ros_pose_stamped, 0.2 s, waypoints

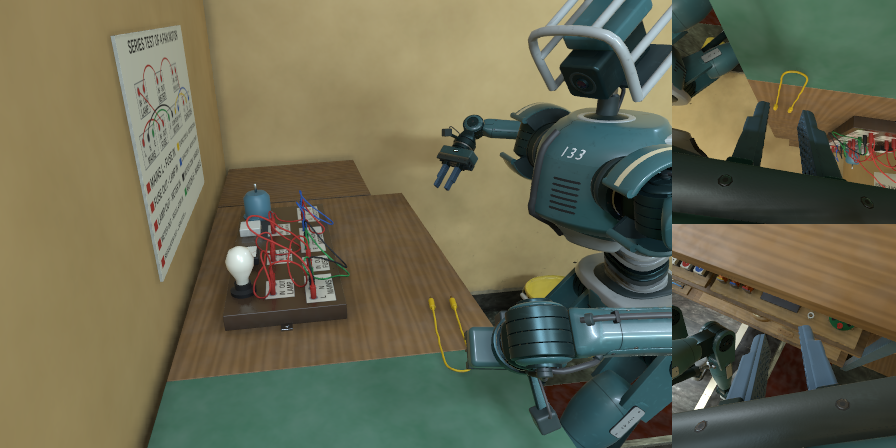R 189 -517 82, 57 41 -71, 59 -81 1, 28. L 375 370 126, -12 -71 -69, 98 -17 1, 28. Base. Camera 641 956 595, -8 -92 -38, -99 10 -5
right_pose: {position: {x: 0.1895, y: -0.5169, z: 0.0818}, orientation: {x: -0.880, y: -0.287, z: -0.361, w: 0.113}}
right_gripper: {position: 0.0281}
left_pose: {position: {x: 0.3753, y: 0.3696, z: 0.1256}, orientation: {x: 0.706, y: 0.589, z: -0.297, w: 0.257}}
left_gripper: {position: 0.0276}
base: {forward: 0.0000, left: 0.0000, turn_left: 0.000}

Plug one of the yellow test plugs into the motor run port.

right_pose: {position: {x: 0.1896, y: -0.5168, z: 0.0815}, orientation: {x: -0.880, y: -0.287, z: -0.361, w: 0.113}}
left_pose: {position: {x: 0.3758, y: 0.3695, z: 0.1262}, orientation: {x: 0.707, y: 0.588, z: -0.296, w: 0.256}}
base: {forward: 0.0010, left: -0.0060, turn_left: 0.000}
